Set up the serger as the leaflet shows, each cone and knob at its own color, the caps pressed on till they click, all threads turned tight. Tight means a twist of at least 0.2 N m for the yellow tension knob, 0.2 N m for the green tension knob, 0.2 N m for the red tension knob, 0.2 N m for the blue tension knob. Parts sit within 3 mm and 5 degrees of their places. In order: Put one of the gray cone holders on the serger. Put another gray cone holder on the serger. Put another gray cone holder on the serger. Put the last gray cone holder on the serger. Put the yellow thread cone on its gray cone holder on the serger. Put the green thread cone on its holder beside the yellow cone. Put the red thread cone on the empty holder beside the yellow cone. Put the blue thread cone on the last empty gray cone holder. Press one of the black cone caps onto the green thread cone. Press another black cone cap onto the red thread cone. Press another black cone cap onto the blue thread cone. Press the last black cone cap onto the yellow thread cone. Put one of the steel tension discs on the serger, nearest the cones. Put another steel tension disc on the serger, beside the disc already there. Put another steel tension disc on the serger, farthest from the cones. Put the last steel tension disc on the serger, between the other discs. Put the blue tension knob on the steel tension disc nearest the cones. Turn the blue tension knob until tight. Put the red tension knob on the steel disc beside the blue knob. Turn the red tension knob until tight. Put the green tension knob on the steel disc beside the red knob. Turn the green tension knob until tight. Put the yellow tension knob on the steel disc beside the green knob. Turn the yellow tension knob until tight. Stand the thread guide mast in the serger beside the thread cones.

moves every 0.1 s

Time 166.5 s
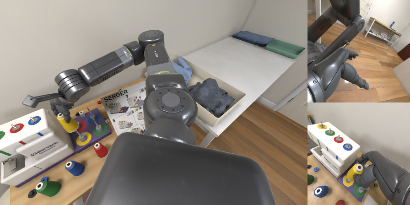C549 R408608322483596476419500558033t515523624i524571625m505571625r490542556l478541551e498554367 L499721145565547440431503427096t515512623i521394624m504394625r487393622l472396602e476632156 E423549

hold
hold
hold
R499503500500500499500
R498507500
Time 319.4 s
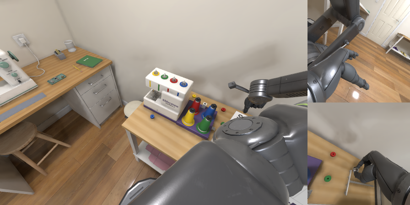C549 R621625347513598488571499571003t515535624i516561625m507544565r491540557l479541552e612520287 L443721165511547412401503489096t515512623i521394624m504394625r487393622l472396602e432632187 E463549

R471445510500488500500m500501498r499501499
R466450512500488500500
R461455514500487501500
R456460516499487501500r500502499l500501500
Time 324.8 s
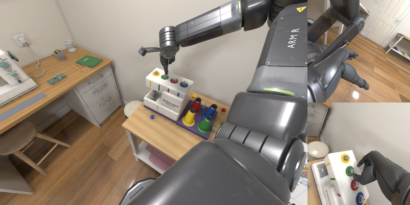C549 R516592386518598503492498600015t515526624i515568625m507544569r490541560l478541554e574513331 L444721164511547412401503489096t515512623i521394624m504394625r487393622l472396602e433632187 E463549

R499455500t500499500m500497505
R499468500m500499503r500500502l500500502
R499484500m500501502l500500502
Rr500500502
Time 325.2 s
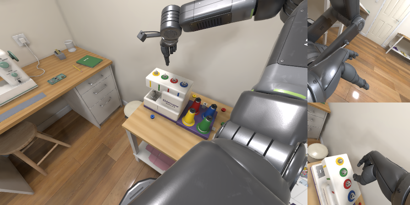C549 R516581386518598503491498600016t515525624i516569625m506543573r490541563l478540558e577509327 L444721164511547412401503489096t515512623i521394624m504394625r487393622l472396602e433632187 E463549

Rr500500502l501499502
Rm500500501r500500502
Rr500500502
Rt500498501i500502501m500500501
Rt499491502i501511502m499501511
Rt499478502i503521502m498513533
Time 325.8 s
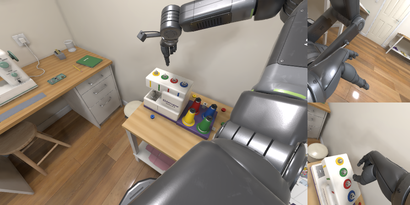C549 R516581387518598503491498600021t515522625i516573626m506543577r490541565l479539560e577509326 L444721164511547412401503489096t515512623i521394624m504394625r487393622l472396602e433632187 E463549

Rt500470499i505526500m499541547
Rt501472497i506522498m500554538
Ri505515497m502548516
Ri503508498m502527502
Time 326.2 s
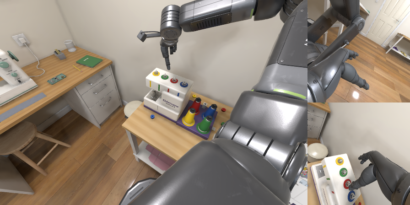C549 R516581387518598503491498600094t515490624i522602625m505595627r490541565l479539560e577509326 L444721164511547412401503489096t515512623i521394624m504394625r487393622l472396602e433632187 E463549

hold
hold
Rt500509502i500495501m500495500
Rt500515502i500489501m500489500
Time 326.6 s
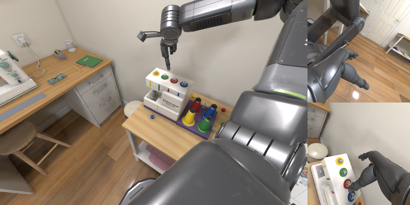C549 R516581387518598503491498600096t516490624i523603625m507605626r490541565l479539560e577509326 L444721164511547412401503489096t515512623i521394624m504394625r487393622l472396602e433632187 E463549

Rt499515501i500489500m500489500
Rt499510500i501493499m500489500
Rt500509499i501492499m500489499
Rt500510500i500489500m500488500
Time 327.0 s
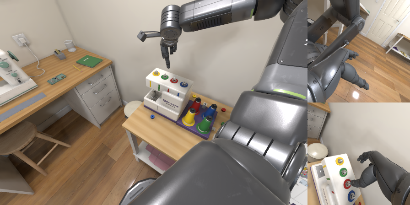C549 R516581386518598503491498600069t515506625i524590625m507589625r490541565l479539560e577509326 L444721164511547412401503489096t515512623i521394624m504394625r487393622l472396602e433632187 E463549

Rt500511500i500488500m500488500
Rt500511500i500488500m500488500
Rt500501500i500499500m500499500
Rt501507499i499496500m500497499r500500499l500500498
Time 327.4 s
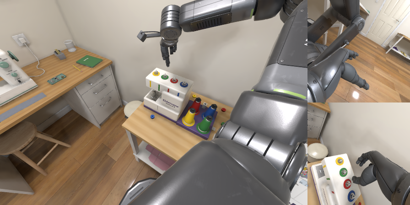C549 R516581387518598503491498600044t515518625i524577625m506576625r490541565l479539560e577509326 L444721164511547412401503489096t515512623i521394624m504394625r487393622l472396602e433632187 E463549

Rt500501500i500496500m500497500r500499501l500500499
Rt500503500i500497500m500497500r500499500
Rt500509498i500494499m500494499r500500498l500500499
Rt500501500i500499500m500499500r500501500l500500501
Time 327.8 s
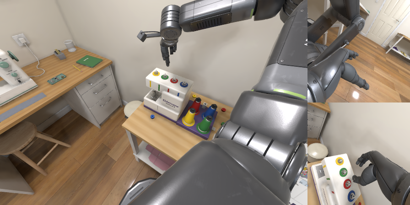C549 R516581387518598503491498600036t515522624i524573625m506573625r490540565l479539559e577509326 L444721164511547412401503489096t515512623i521394624m504394625r487393622l472396602e433632187 E463549

Rt500498500r500500501
hold
R497499498500499500500
R494499492500496500500
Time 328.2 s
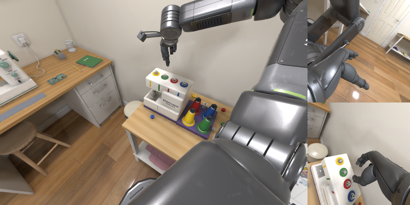C549 R516581386518598503491498600038t515520624i524573625m507573625r490540566l478539560e577509326 L444721164511547412401503489096t515512623i521394624m504394625r487393622l472396602e433632187 E463549

R490499485500491500500
R487500479500485499500
R485500477500481500500
R485500476500480500500
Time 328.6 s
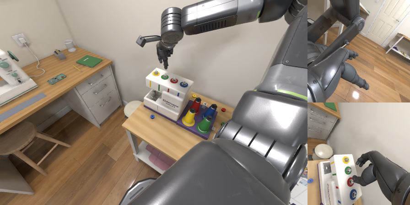C549 R511581379517598507474498596038t515520624i524573625m507573625r490540566l478539560e580509325 L444721164511547412401503489096t515512623i521394624m504394625r487393622l472396602e433632187 E463549

R486499477500480500500
R485499476500480500500
R486500477500482500500
R488500481500487500500
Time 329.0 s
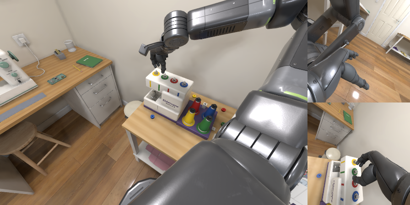C549 R506581370515598512449497586038t515520624i524573625m507573625r490540566l478539560e584512323 L444721164511547412401503489096t515512623i521394624m504394625r487393622l472396602e433632187 E463549

R491500487499492500500
R494500494499496500500
hold
hold
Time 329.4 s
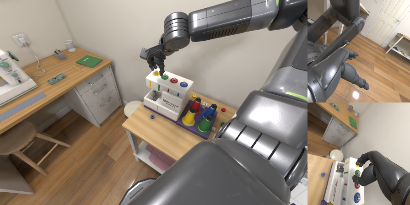C549 R504581367514598512443498582038t515520624i524573625m507573625r490540566l478539560e585512323 L444721164511547412401503489096t515512623i521394624m504394625r487393622l472396602e433632187 E463549

R499499501
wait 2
R500500500 B501502499
B503503497
R500500500500499500500 B504504496
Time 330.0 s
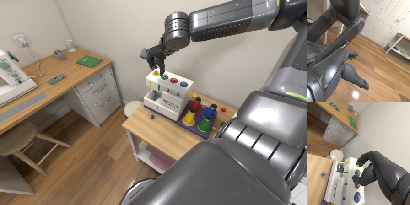C549 R504581367514598512443498582038t515520624i524573625m507573625r490540566l478539560e585513323 L443721164511547412401502489096t515512623i521394624m504394625r487393622l472396602e433632187 E463549

R500499500 B505505495
R502500500500499500500 B506507494
R503499499500498500500 B507508493
R503500500 B508508492
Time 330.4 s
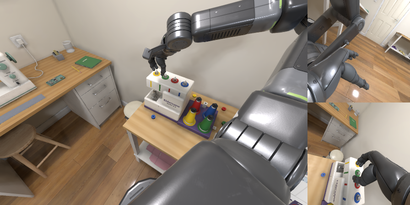C549 R505581366513598512441498581038t515520624i524573625m507573625r490540566l478539560e587514322 L443721164511547412401503489096t515512623i521394624m504394625r487393622l472396602e433632187 E463549

R503499500500498500500 B509509491
R504500500500498500500 B509510491
R504500500500498499500 B510511490
R504499499500498499500 B510511489
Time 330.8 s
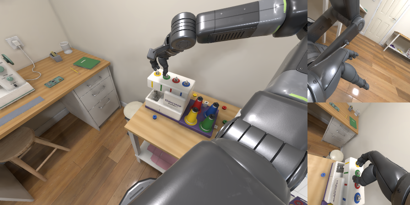C549 R507581366513598513439498579038t515520624i524573625m507573625r490540566l478539560e591517321 L444721164511547412401503489096t515512623i521394624m504394625r487393622l472396602e433632187 E463549

R504499499500498500500 B511512489
R505500499500497500500 B511512489
R505500500 B512512488
R505499500500498500500 B512513488
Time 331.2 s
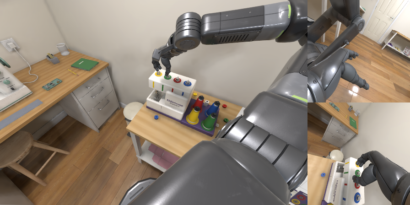C549 R510581366513598513437498577038t515520624i524573625m507573625r490540566l478539560e594520320 L444721165511547412401503489096t515512623i521394624m504394625r487393622l472396602e433632187 E463549

R505500500500498500500 B512513488
R505499499500497500500 B511513489
R505499499500497499500 B511512489
R505499500 B511511489
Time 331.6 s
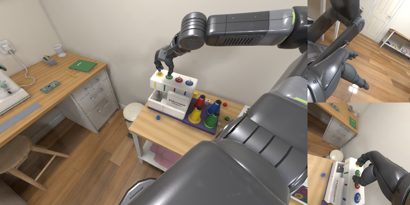C549 R512581366512598514434497575038t515520624i524573625m507573625r490540566l478539560e598525319 L444721164511547412401503489096t515512623i521394624m504394625r487393622l472396602e433632187 E463549

R505500501500498500500 B510511489
R504500501500498500500 B509511490
R504500500500498500500 B509510491
R503499499500498499500 B509509492
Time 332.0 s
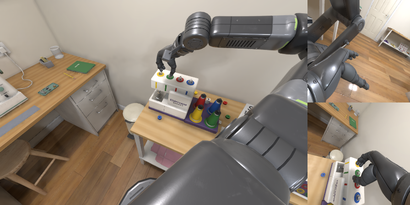C549 R514581365512598514432497573038t515520624i524573625m507573625r490540566l478539560e601529318 L444721165511547412401503489096t515512623i521394624m504394625r487393622l472396602e433632187 E463549

R503500501 B508508492
R503500501499499500500 B506507493
R502500500500499500500 B505506494
R502499500500499500500 B504505496
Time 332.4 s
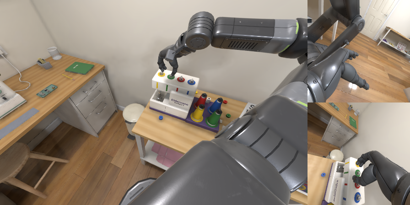C549 R516581365512598514431498572038t515520624i524573625m507573625r490540566l478539560e602532317 L444721164511547412401503489096t515512623i521394624m504394625r487393622l472396602e433632187 E463549

R501499500500499500500 B504504497
B502502498
R499500501
hold
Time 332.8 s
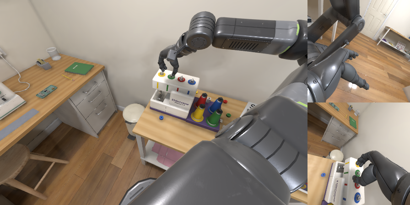C549 R517581365511598514430498571038t515520624i524573625m507573625r490540566l478539560e603533317 L444721164511547412401503489096t515512623i521394624m504394625r487393622l472396602e433632187 E463549

hold
hold
hold
R497509499500497499500
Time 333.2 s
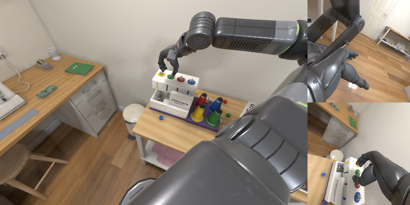C549 R516581365511598514430498571038t515520624i524573625m507573625r490540566l478539560e603533317 L443721164511547412401503489096t515512623i521394624m504394625r487393622l472396602e433632187 E463549

R497521497500494499500
R497536495501489499500
R496546494502484498500
R496550493502481497500
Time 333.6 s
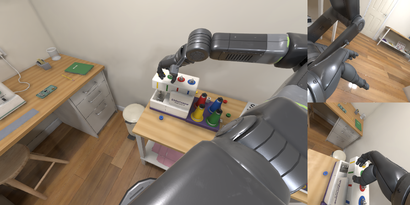C549 R516593364511598517421498561038t515520624i524573625m507573625r490540566l478539560e604538317 L443721165511547412401503489096t515512623i521394624m504394625r487393622l472396602e433632187 E463549

R495550493502480497500
R495548494502480498500
R496550493502480498500
R496554493502483499500
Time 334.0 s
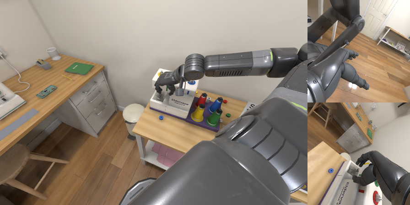C549 R514613361509597522407500538038t515520624i524573625m507573625r490540566l478539560e603544319 L444721165511547412401503489096t515512623i521394624m504394625r487393622l472396602e433632187 E463549

R496556493502488499500
R495557493501493499500
R496557493
R496558493
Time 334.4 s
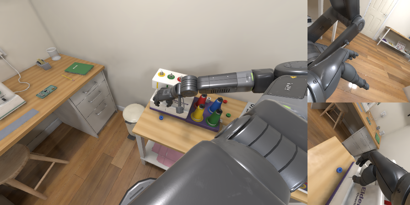C549 R513636359507597525404501526038t515520624i524573625m507573625r490540566l478539560e602560321 L444721164511547412401503489096t515512623i521394624m504394625r487393622l472396602e433632187 E463549

R496555494
R496543496
R498530498
R499514500
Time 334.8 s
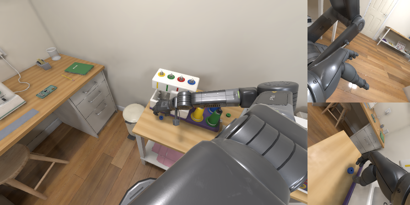C549 R512654357507597525404501526038t515520624i524573625m507573625r490540566l478539560e600575319 L444721164511547412401503489096t515512623i521394624m504394625r487393622l472396602e433632187 E463549

R499505500
hold
hold
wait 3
R499508500500500501500
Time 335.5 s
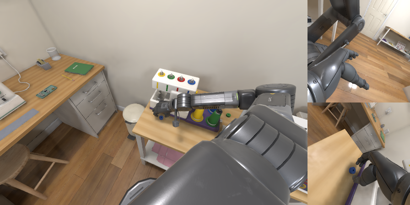C549 R512655357507597525404500527038t515520624i524573625m507573625r490540566l478539560e600576319 L444721164511547412401503489096t515512623i521394624m504394625r487393622l472396602e433632187 E463549

R499517500
R500518500
R499511500
R499505500
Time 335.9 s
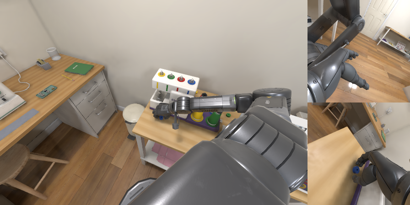C549 R512661357506597525404499527038t515520624i524573625m507573625r490540566l478539560e599580318 L444721165511547412401503489096t515512623i521394624m504394625r487393622l472396602e433632187 E463549

R499502500
hold
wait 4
Rt500505500i500494500m500495500
Rt500511500i500489500m500489500
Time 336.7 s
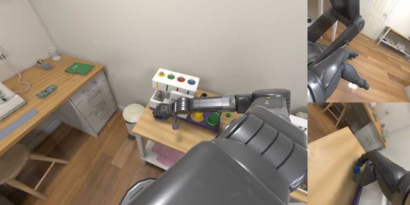C549 R512661357506597525404499527036t515521624i524573626m506572625r490540566l478539560e599580318 L444721165511547412401503489096t515512623i521394624m504394625r487393622l472396602e433632187 E463549

Rt500511500i500489500m500489500
Rt500506499i500496499m500497499r500500499l500500499
Rt501515495i499493497m499494497r500500497l501500497
Rt502525491i498488496m499489495
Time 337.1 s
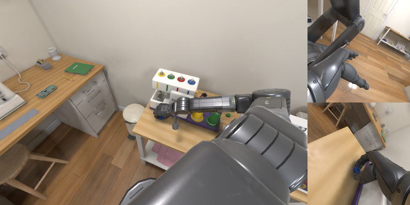C549 R512661357506597525404499527021t515529624i524565625m506565625r490540565l479539559e599580318 L444721165511547412401503489096t515512623i521394624m504394625r487393622l472396602e433632187 E463549

R499497500t502522492i498488496r500500497l501501497
R499491500t502517494i499490497m500491496r500500497l501500497
R499489501t502515495i499491497m500492497r500500497l500500498
Rr500500497l500500498
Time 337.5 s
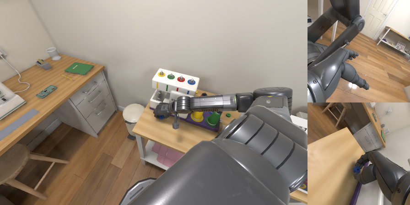C549 R513659357506597525404500527019t515530623i524565625m506564625r490540561l479539555e600578318 L444721165511547412401503489096t515512623i521394624m504394625r487393622l472396602e433632187 E463549

R498497500r500500497l500500498
R498499500
Rt501516495i499492498r500501498l500501498
hold
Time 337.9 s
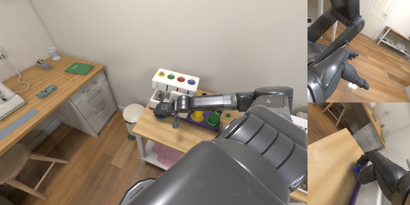C549 R512658357506597525404500527019t515530623i524564625m506564625r491540558l479540553e600578318 L444721164511547412401503489096t515512623i521394624m504394625r487393622l472396602e433632187 E463549

Re502508493
Rr499501499l500501499e503516487
Re503522483
Re502525481
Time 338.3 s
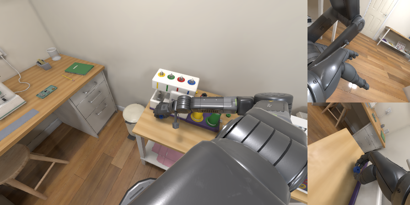C549 R512659357506597525404499527019t515530623i524565625m506564625r490541557l478541551e600583314 L444721165511547412401503489096t515512623i521394624m504394625r487393622l472396602e433632187 E463549

Rr500502499e500528478
Re498531475
Re495534473
R499500501e492535472
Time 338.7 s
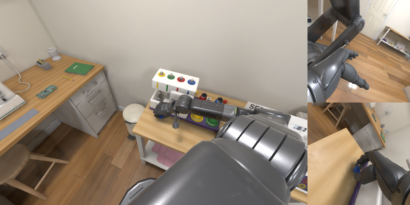C549 R512659357506597525404499526019t515530623i524565625m506564625r490543556l478541551e600595305 L444721165511547412401503489096t515512623i521394624m504394625r487393622l472396602e433632187 E463549

Re488536471
Re484537469
Re479538469
Re479532473
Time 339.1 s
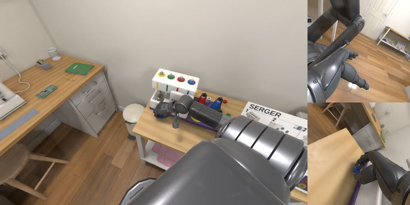C549 R512659357506597525404499526019t515530623i524565625m506564625r490543556l478541551e594609294 L444721165511547412401503489096t515512623i521394624m504394625r487393622l472396602e433632187 E463549

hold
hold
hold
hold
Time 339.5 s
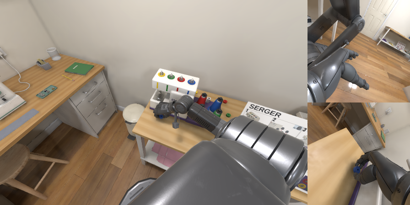C549 R512659357506597525404500526019t515530623i524565625m506564625r490543556l478541551e591614290 L444721165511547412401503489096t515512623i521394624m504394625r487393622l472396602e433632187 E463549

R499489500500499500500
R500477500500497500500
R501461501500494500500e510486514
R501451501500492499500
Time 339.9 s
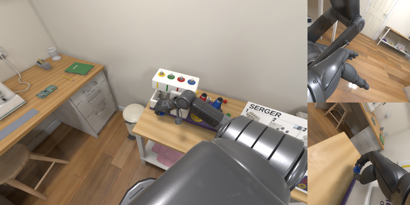C549 R513648357505597525402499521019t515530623i524565625m506564625r490543556l478541551e593611293 L444721165511547412401503489096t515512623i521394624m504394625r487393622l472396602e433632187 E463549

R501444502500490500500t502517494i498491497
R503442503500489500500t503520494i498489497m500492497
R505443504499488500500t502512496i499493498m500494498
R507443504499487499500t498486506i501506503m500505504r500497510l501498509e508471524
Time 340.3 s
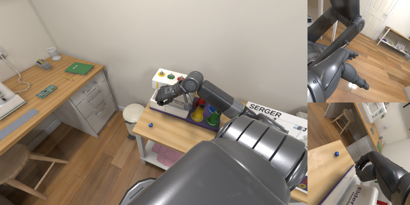C549 R514626358501597526400500506000t517547619i523557623m506555621r490543556l478541551e598600303 L444721165511547412401503489096t515512623i521394624m504394625r487393622l472396602e433632187 E463549

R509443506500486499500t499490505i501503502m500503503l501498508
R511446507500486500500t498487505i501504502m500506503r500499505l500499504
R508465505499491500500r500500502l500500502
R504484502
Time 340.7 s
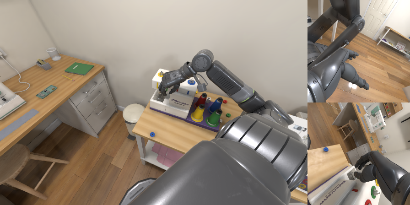C549 R518609360497597526400500491013t515534625i524561626m506561625r490540565l479539559e600590310 L443721165511547412401503489096t515512623i521394624m504394625r487393622l472396602e433632188 E463549

R500498501t500498500r500500502
hold
R498499500
R498500499t500497500i500503500m500503500
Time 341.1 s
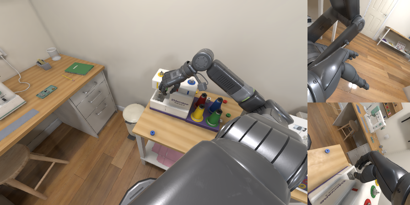C549 R518609360498597525400500491014t515532624i524561626m506562625r490540566l479539560e600590310 L444721165511547412401503489096t515512623i521394624m504394625r487393622l472396602e433632187 E463549

R495506494499500500500t500492500i500508500m500508500
R491515489498501500500t500489500i500512500m500511500
R486525481496502500500i500509500
R482533475495502499500
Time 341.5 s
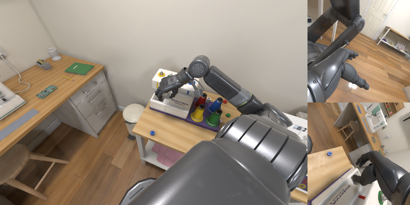C549 R515616354498598522400500493036t515522624i524573626m506572625r490540566l479539560e599592309 L443721165511547412401503489096t515512623i521394624m504394625r487393622l472396602e433632187 E463549

R480537472493502499500
R479537472493503500500
R479537472492503500500
R480537473492503500500
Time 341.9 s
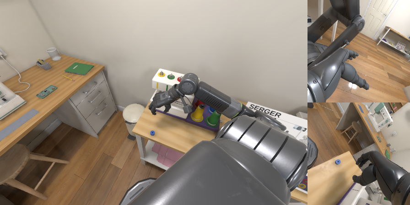C549 R507631343500599512400500496037t515521624i524573626m506573625r490540566l479539560e597599305 L444721165511547412401503489096t515512623i521394624m504394625r487393622l472396602e433632188 E463549

R481538474492503500500
R482540475493503500500
R484543478493502500500e487524482
R487542483495502500500
